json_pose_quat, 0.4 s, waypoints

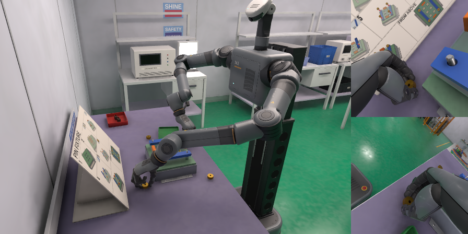R 401 -45 875, -2 -1 -100, -27 96 -1, 17, tips 17 29 123, 25 61 124, 6 64 125, -13 40 63. L 708 210 868, 0 1 -100, -92 39 0, 18, tips 17 -28 123, 25 -61 125, 6 -63 125, -13 -41 65. Camera 862 953 1521, -32 -84 -43, -93 36 0
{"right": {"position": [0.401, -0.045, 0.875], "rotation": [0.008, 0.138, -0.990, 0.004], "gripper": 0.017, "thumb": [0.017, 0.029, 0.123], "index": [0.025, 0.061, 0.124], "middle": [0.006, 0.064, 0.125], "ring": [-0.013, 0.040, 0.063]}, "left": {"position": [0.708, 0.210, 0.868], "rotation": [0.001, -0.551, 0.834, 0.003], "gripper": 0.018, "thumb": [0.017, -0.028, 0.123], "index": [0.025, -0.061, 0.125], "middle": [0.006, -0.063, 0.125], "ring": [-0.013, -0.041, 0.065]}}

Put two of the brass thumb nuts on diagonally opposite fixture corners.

{"right": {"position": [0.422, -0.028, 0.930], "rotation": [0.007, 0.206, -0.979, 0.004], "gripper": 0.002, "thumb": [0.018, 0.044, 0.119], "index": [0.024, 0.053, 0.122], "middle": [0.006, 0.056, 0.122], "ring": [-0.013, 0.040, 0.058]}, "left": {"position": [0.706, 0.209, 0.891], "rotation": [0.004, -0.580, 0.814, 0.000], "gripper": 0.003, "thumb": [0.017, -0.038, 0.120], "index": [0.025, -0.057, 0.123], "middle": [0.006, -0.056, 0.122], "ring": [-0.013, -0.040, 0.061]}}
